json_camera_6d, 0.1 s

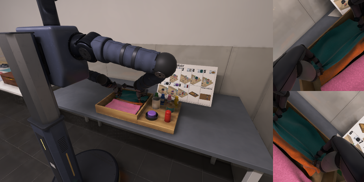R 27 66 977, 1 82 58, 21 -57 80, 0, tips 16 35 125, 18 52 126, 7 45 63, -10 43 56, -22 42 50. L -136 36 1046, 14 84 52, -58 50 -64, 0, tips 16 -39 123, 16 -55 125, 6 -45 63, -10 -43 56, -22 -42 51. Base. Camera 534, -2 -90 -43
{"right": {"position": [0.027, 0.066, 0.977], "rotation": [-0.978, -0.110, 0.176, 0.207, -0.566, 0.798], "gripper": 0.000, "thumb": [0.016, 0.035, 0.125], "index": [0.018, 0.052, 0.126], "middle": [0.007, 0.045, 0.063], "ring": [-0.010, 0.043, 0.056], "little": [-0.022, 0.042, 0.050]}, "left": {"position": [-0.136, 0.036, 1.046], "rotation": [0.800, 0.210, -0.563, -0.583, 0.495, -0.644], "gripper": 0.000, "thumb": [0.016, -0.039, 0.123], "index": [0.016, -0.055, 0.125], "middle": [0.006, -0.045, 0.063], "ring": [-0.010, -0.043, 0.056], "little": [-0.022, -0.042, 0.051]}, "base": [0.000, 0.000, 0.000]}

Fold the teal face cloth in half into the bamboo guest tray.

{"right": {"position": [0.024, 0.070, 0.972], "rotation": [-0.978, -0.105, 0.178, 0.206, -0.576, 0.791], "gripper": 0.000, "thumb": [0.017, 0.055, 0.117], "index": [0.020, 0.031, 0.117], "middle": [0.007, 0.045, 0.063], "ring": [-0.010, 0.043, 0.056], "little": [-0.021, 0.041, 0.051]}, "left": {"position": [-0.140, 0.040, 1.040], "rotation": [0.800, 0.216, -0.560, -0.584, 0.500, -0.640], "gripper": 0.000, "thumb": [0.017, -0.053, 0.118], "index": [0.019, -0.041, 0.119], "middle": [0.006, -0.045, 0.063], "ring": [-0.010, -0.043, 0.056], "little": [-0.021, -0.042, 0.051]}, "base": [0.000, 0.000, 0.000]}
